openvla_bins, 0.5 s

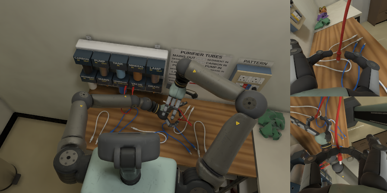R 135 45 1121, -19 70 69, -31 62 -72, 0, tips 0 -8 128, 23 77 145, 0 9 131, -23 77 146. L 208 135 1315, 89 40 22, -37 91 -18, 27, tips 0 23 129, 23 -101 131, 0 -22 131, -23 -101 131. Base. Camera 1329, 2 -56 -83

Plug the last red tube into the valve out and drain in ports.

128 128 128 128 128 128 0 128 128 128 128 128 128 128 128 128 128 128 128 134 131 130 128 128 128 48 128 128 128 128 128 128 128 130 128 128 128 128 128 128 128
